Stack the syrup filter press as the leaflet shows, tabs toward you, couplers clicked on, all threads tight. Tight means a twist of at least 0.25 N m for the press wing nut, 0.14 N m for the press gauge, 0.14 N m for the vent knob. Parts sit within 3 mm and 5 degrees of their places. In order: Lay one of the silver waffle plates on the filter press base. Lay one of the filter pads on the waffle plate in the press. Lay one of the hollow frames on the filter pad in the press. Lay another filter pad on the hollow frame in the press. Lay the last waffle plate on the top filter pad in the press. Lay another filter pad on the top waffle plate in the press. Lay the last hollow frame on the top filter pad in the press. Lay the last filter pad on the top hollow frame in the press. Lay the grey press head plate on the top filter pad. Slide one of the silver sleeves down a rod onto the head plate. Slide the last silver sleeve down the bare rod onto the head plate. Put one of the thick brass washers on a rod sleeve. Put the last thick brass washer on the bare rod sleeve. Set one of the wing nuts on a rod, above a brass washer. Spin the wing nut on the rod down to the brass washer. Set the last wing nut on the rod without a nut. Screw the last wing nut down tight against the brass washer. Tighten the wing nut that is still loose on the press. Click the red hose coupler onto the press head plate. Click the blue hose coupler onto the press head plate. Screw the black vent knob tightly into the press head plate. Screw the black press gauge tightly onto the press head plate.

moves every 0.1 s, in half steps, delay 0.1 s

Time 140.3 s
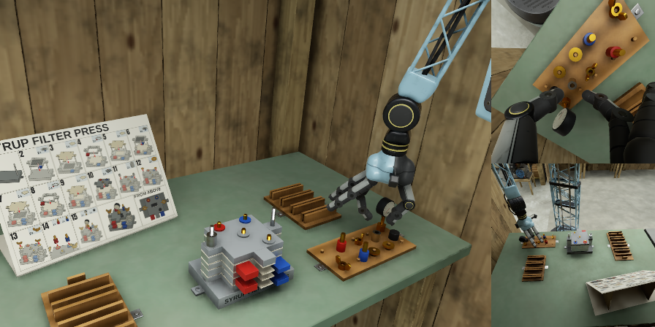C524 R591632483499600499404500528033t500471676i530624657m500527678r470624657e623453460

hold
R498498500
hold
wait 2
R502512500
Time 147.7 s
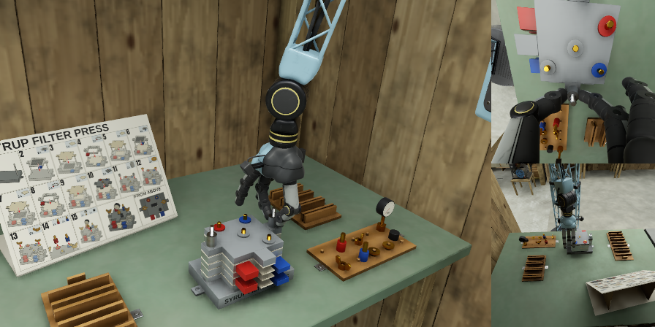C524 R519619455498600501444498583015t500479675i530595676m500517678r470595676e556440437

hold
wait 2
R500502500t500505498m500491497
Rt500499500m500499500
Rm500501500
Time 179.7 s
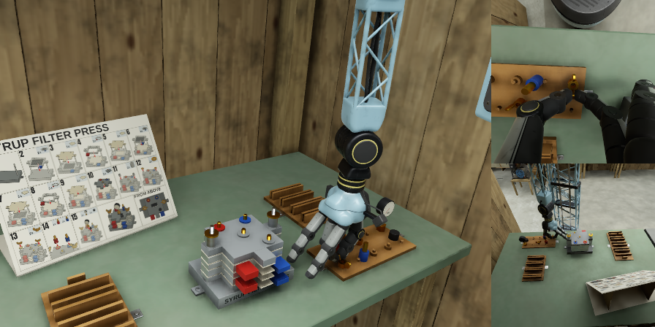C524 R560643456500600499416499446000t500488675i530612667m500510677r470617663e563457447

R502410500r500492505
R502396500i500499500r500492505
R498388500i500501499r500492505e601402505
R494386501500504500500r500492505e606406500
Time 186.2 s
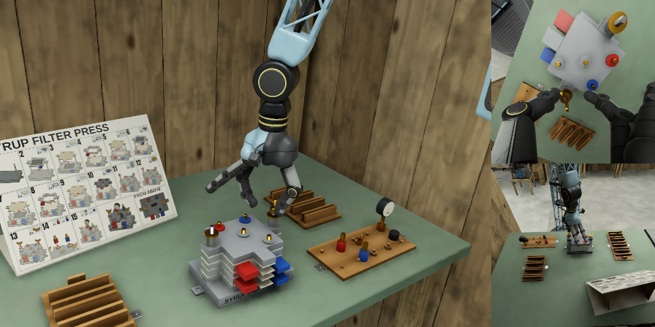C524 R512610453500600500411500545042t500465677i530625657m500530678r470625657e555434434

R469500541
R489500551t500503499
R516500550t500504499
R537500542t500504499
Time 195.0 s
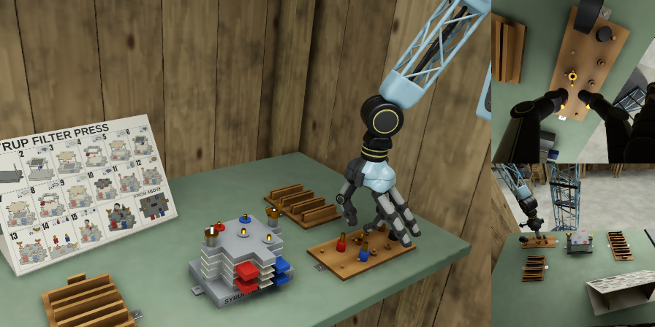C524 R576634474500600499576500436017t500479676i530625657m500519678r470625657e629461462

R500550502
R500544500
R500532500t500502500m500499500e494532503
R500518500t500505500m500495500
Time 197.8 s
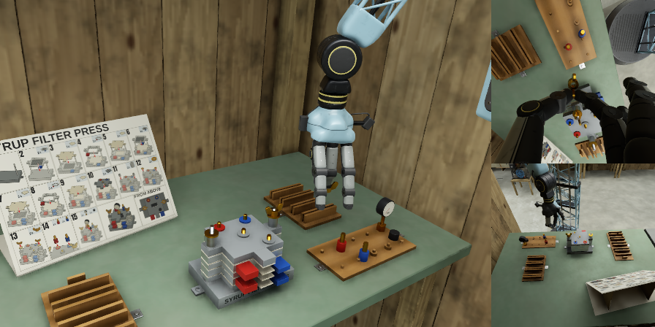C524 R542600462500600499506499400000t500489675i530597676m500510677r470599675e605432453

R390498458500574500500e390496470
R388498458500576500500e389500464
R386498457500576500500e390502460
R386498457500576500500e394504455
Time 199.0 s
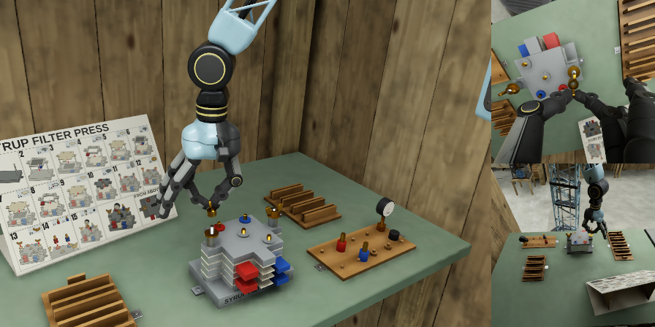C524 R483604440500600500403500476000t500489675i530597676m500510677r470599675e546438430

hold
hold
hold
R506504497499500506500
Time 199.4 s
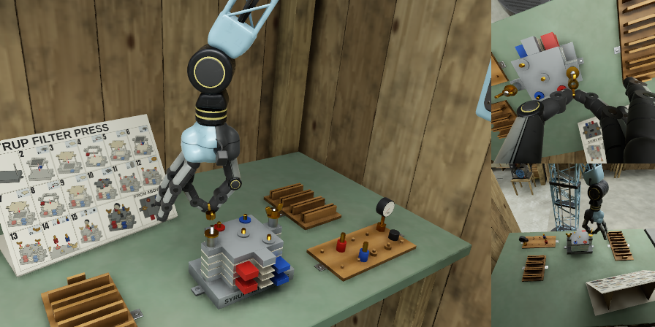C524 R483605440500600499403500476000t500489675i530597676m500510677r470599675e546438430

R509506492496502513500
R510506490495500515500
R508506490494500513500
R505510493496500509500
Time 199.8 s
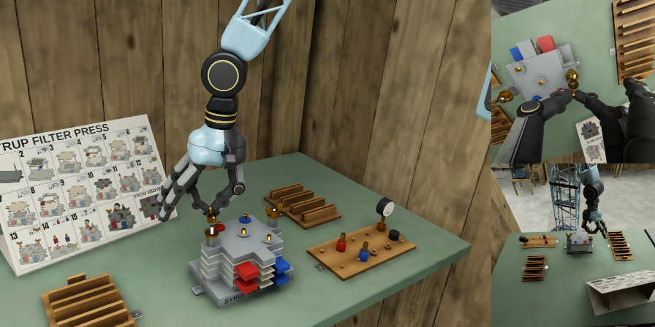C524 R484606438492600497403491476000t500489675i530597676m500510677r470599675e549437432

R501512496
R502516500
R500518502
R500512502
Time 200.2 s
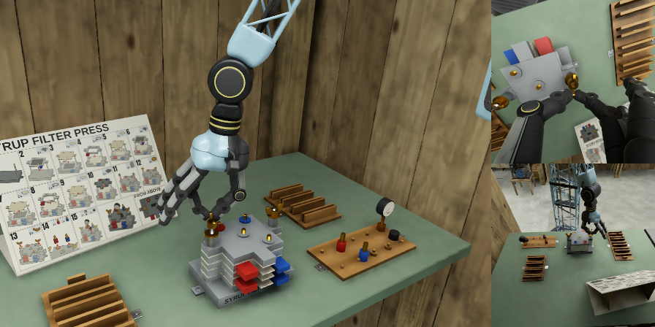C524 R485609437489599496404488476000t500489675i530597676m500510677r470599675e551439434

hold
hold
R502502500
R502508500t500518491i500499500m500470483r500499500
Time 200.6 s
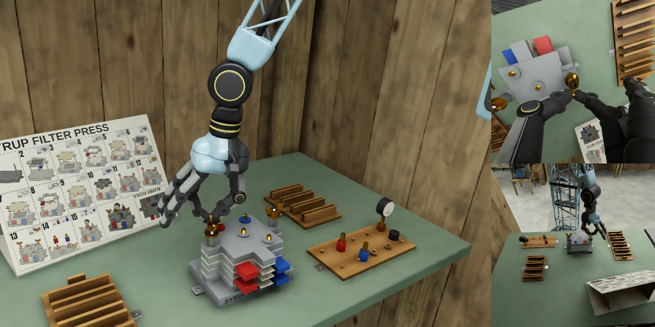C524 R485610438489599496404488476000t500489675i530597676m500510677r470599675e550441434

Rt500506497i500499500m500489495
R500504500t500499500i500501500m500500501r500501500
Ri500501500m500501500r500501500
Rt500499500
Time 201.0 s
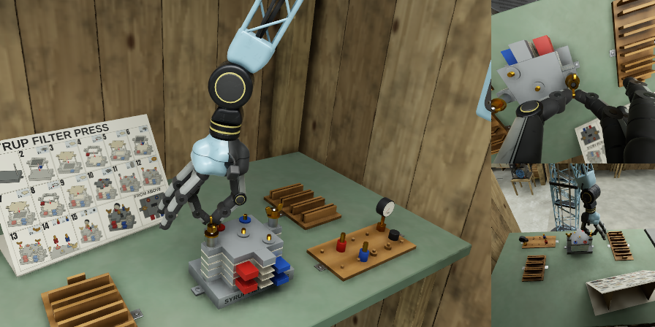C524 R485611437489599496404488476001t500487675i530597676m500512678r470599675e550441434

Rt500499500m500500499
Rt500497500m500502499
Rt500492500i500509495m500507500r500508495
R499498496502500498500t500487500i500515491m500511500r500514491
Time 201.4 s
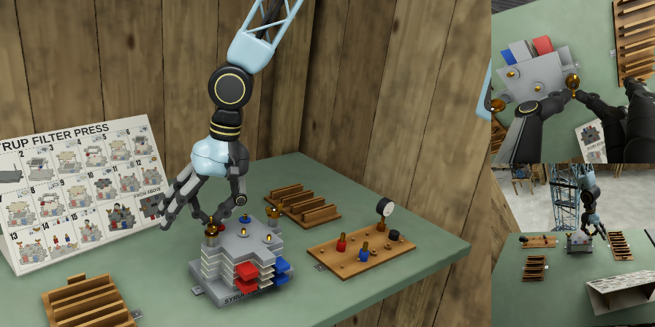C524 R485611437489599496404488476007t500484675i530599675m500515677r470600674e550442434

R495494476504500487500t500487501i500520487m500512501r500519487
R491492453508500478500t500487501i500517488m500512501r500515489
R485494444i500512491m500508500r500512491
R480496447503500493500i500507494r500507494
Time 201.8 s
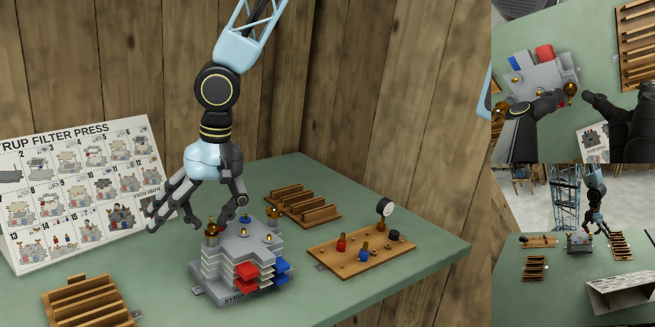C524 R483610431498600499403498476033t500471676i530619662m500527678r470618662e543440428

R471498467
R456500482r500501499
R447500502i500503497r500503497
R451500520t500503499r500503497
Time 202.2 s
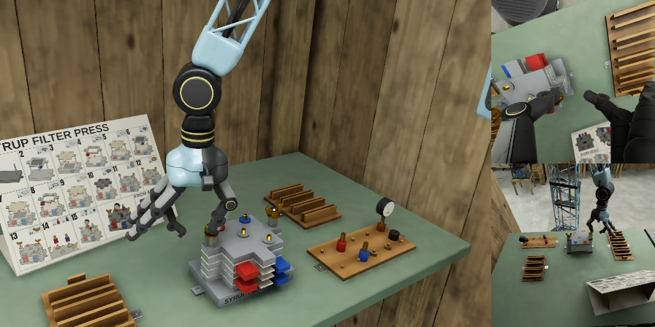C524 R475610426500600499403500476042t500464676i530623659m500530678r470621660e535441421

R473500542t500504499r500505496
R496500552t500504499
R518500550r500505496
R536500540
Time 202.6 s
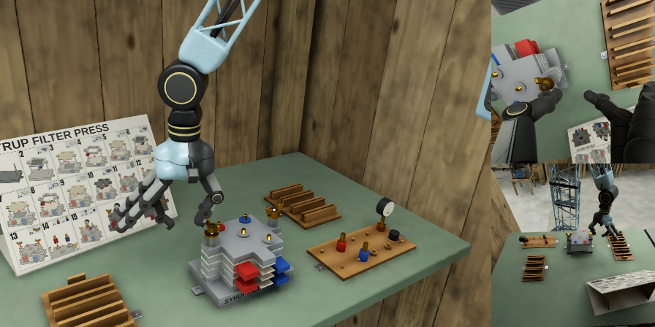C524 R472610433500600499403500476038t500469675i530622659m500530678r470623659e537445424

R550502517
R556502495t500497501
R545502471
R528500454t500495501
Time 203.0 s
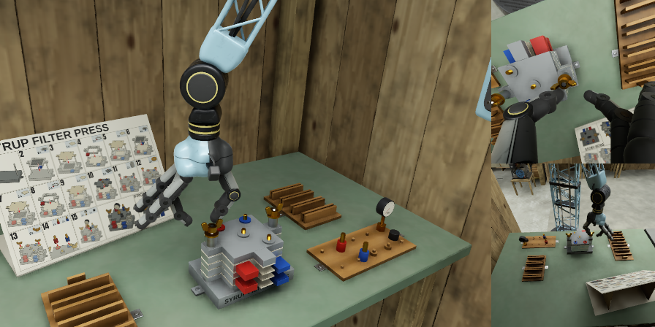C524 R482611435499600499403499476036t500470675i530622659m500530678r470625657e541441426

R504500446t500495501
R482500450e474496472
R461500467e478510482
R449500488e482520491
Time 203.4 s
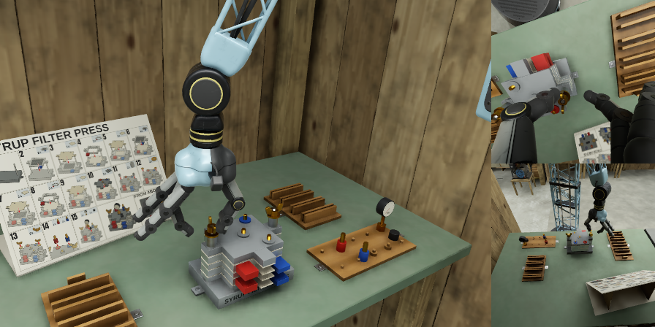C524 R481611426500600500403500476043t500464676i530622659m500530678r470625657e537439422

R449500512t500502500e493526505
R459500530t500504500e503528516
R480500547t500505499e515522524
R502500555e521514526
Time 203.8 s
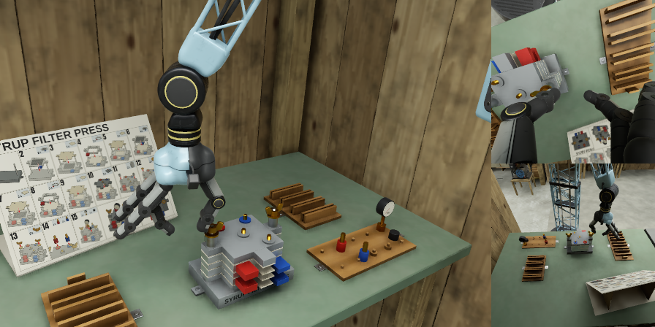C524 R471611428500600499403500476042t500465676i530622659m500530678r470625657e535444422

R528500548t500503499e525502526
R545500530e527490521
R553500508t500499501e520480510
R552502486t500497501e510476498
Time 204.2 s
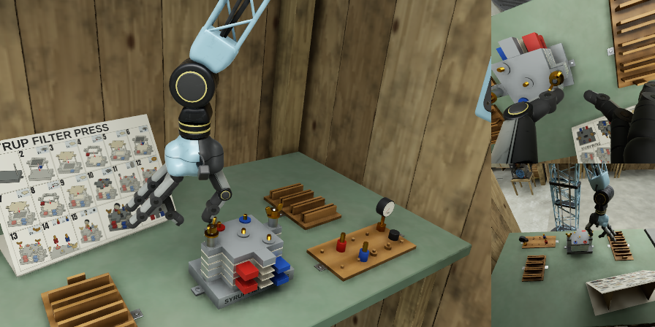C524 R477611437500600499403500476036t500471675i530622659m500530678r470625657e540445427

R540502464t500495501e495476485
R519500450t500495501e483480477
R494500448t500495501e474490472
R473500456e472500473
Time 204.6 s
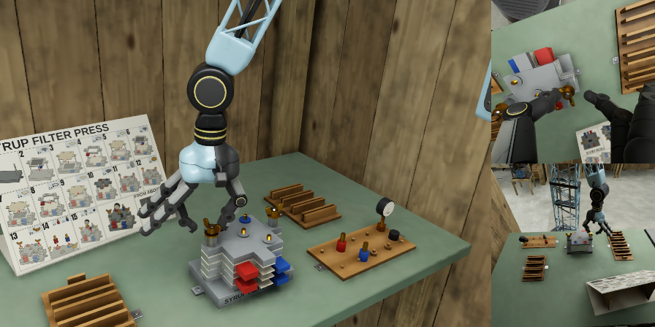C524 R483611429500600499403499476040t500467676i530622659m500530678r470625657e540440425

R456500474e476512482
R448500494t500502500e485522495
R455500519e495526507
R467500539t500505499e505528517
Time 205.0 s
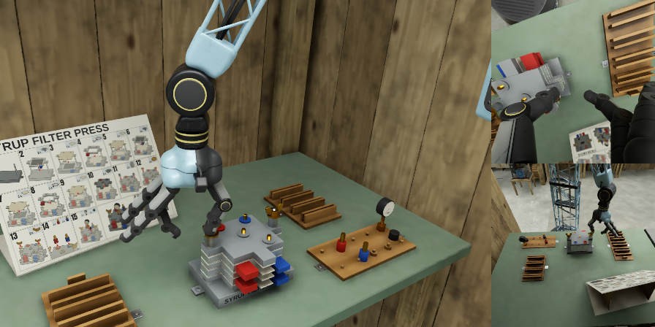C524 R474611426500600499403500476044t500463677i530622659m500530678r470625657e535442421

R488500551e517520525
R510500553t500504499e526512530
R535502542e530498527
R549502523e526484517
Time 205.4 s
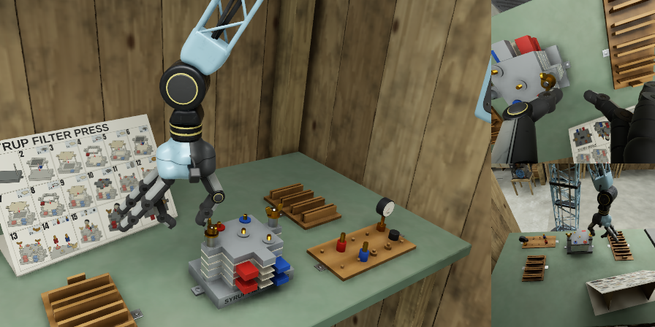C524 R474611436500600499403500476037t500470675i530622659m500530678r470625657e539446426

R555500498t500498501e515476505
R548500476t500496501e505474493
R531500459e490478482
R510500447t500496501e479484474
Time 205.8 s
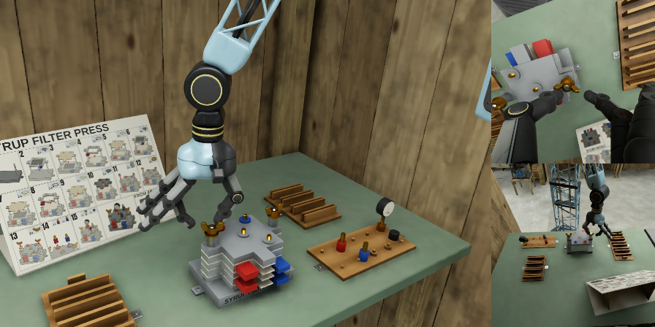C524 R483611434499600499403499476037t500470676i530622659m500530678r470625657e541442427

R484500450t500497501e472494471
R466500460t500498500e473504475
R452500483e479518488
R448500504t500502499e487524498
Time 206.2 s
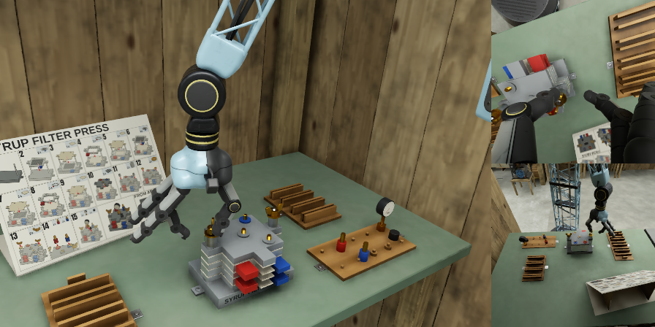C524 R477611425500600500403500476044t500463677i530622659m500530678r470625657e535441421

R456500527t500504499e500528512
R474500544t500505499e510526522
R498500553t500505499e519516527
R520500551t500503500e526506528
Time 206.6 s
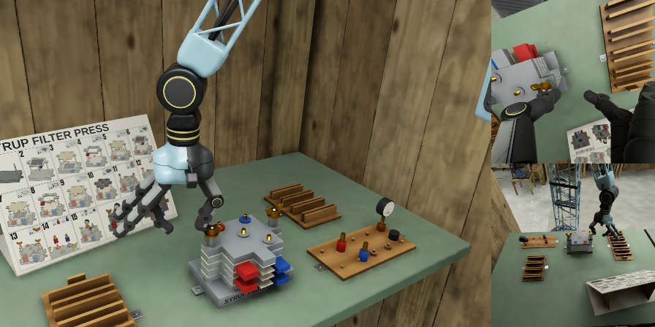C524 R471611431500600499403500476040t500467676i530622659m500530678r470625657e536445423

R541502535t500501500e527496523
R552500514e523482514
R553500490t500498501e513476502
R545502469t500496501e500474488
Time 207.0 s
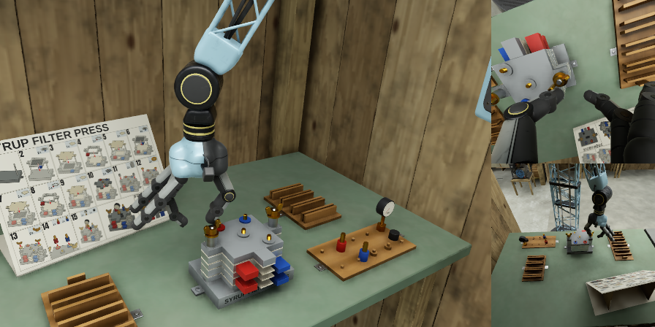C524 R479611436500600499403500476036t500471675i530622659m500530678r470625657e540444427

R524502455e485478476
R502500447t500496501e476486472
R477500454t500497500e472498473
R463498464t500499500e475506478
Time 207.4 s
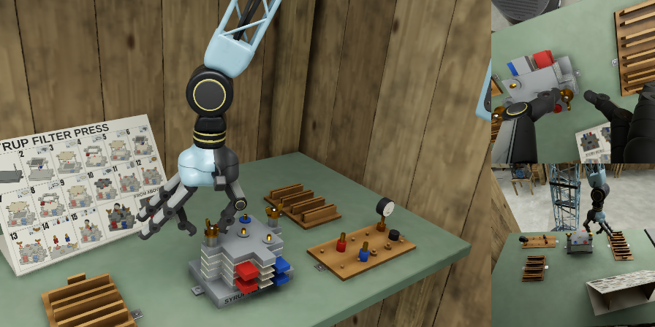C524 R483612428500600499403500476041t500466676i530622659m500530678r470625657e538440424

R474484481e489496488
R494472491500492500500t500501499i500502498m500499500e508480498
R509472502500466500500t500505499m500495499r500498501
R514480508500440500500t500509498i500499501m500487497r500495504
